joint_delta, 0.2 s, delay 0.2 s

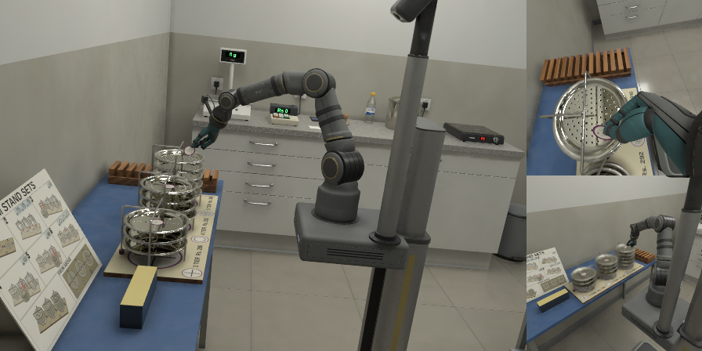R joints 53 24 28 93 162 -39 -61, 537 -257 1059, 75 22 -63, -33 -69 -64, 0, tips 13 34 104, 14 43 105, 5 37 56. Torso joints 584. Base. Camera 352 1530 1511, -4 -96 -29, -99 1 10

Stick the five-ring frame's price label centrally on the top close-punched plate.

R569593566402435469486501t502509497i502492496m500500498
